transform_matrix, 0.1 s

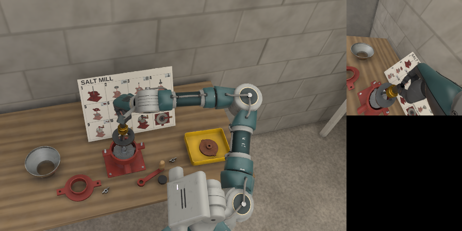R 572 -106 1083, 4 1 -100, 99 16 4, 3, tips 17 34 124, 16 58 126, 6 45 63, -10 43 56, -22 41 51. Base. Camera -87 302 2153, 42 -43 -80, -61 -78 10
matrix: -0.157 0.987 0.038 0.572 0.988 0.157 0.007 -0.106 0.001 0.038 -0.999 1.083; gripper: 0.003; thumb: 0.017 0.034 0.124; index: 0.016 0.058 0.126; middle: 0.006 0.045 0.063; ring: -0.010 0.043 0.056; little: -0.022 0.041 0.051
base: 0.000 0.000 0.000

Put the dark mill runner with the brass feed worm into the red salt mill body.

matrix: -0.157 0.987 0.037 0.571 0.988 0.157 0.008 -0.106 0.002 0.038 -0.999 1.080; gripper: 0.000; thumb: 0.021 0.069 0.106; index: 0.024 0.020 0.104; little: -0.021 0.040 0.052
